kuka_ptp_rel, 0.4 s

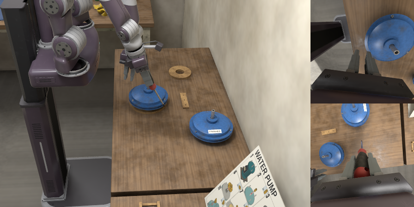R joints 16 -9 28 132 28 11 137, 350 -249 303, 34 0 -94, 1 -100 0, 33. L joints -36 21 41 106 18 18 -89, 279 5 150, -13 -2 -99, 95 -29 -12, 19. Torso joints 815. Base. Camera 261 -1403 1080, 8 79 -61, 100 -9 2

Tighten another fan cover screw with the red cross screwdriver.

R: PTP_REL {A1 -0.07, A2 0.00, A3 -0.05, A4 0.06, A5 -0.05, A6 -0.04, A7 0.11}
R: GRIP(1.4)
L: PTP_REL {A1 -5.34, A2 4.37, A3 2.71, A4 -5.50, A5 -4.20, A6 -4.62, A7 -10.65}
